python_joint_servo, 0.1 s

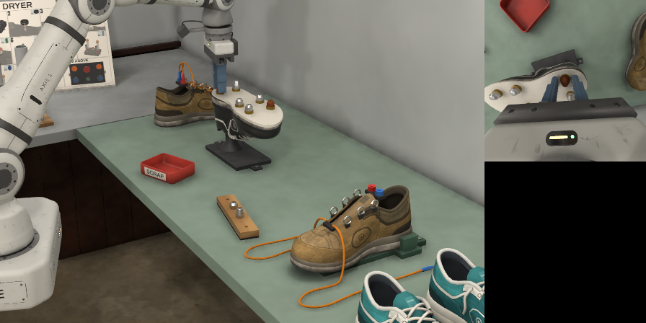R joints -37 36 67 0 76 28, 567 383 178, 0 0 -100, -16 99 0, 28. Torso joints 339. Camera 371 -1527 777, 12 91 -39, 99 -14 -1
arm.servo_j([-0.649, 0.628, 1.177, -0.005, 1.335, 0.491])
arm.gripper.move(0.028)
torso.move(0.339)

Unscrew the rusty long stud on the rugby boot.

arm.servo_j([-0.649, 0.624, 1.181, -0.005, 1.333, 0.273])
arm.gripper.move(0.000)
